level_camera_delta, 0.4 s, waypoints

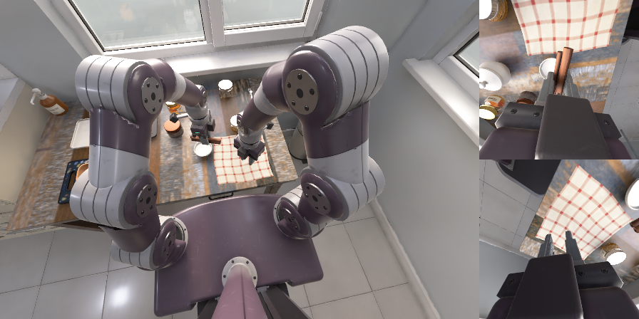R 31 601 306, 0 100 0, -80 0 60, 26. L -138 606 399, -1 100 -1, -15 -1 -99, 23. Base. Camera 1504, 0 89 45, 100 0 0

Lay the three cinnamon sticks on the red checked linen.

R500500500500500500500 L500500500500500500492 B475431499
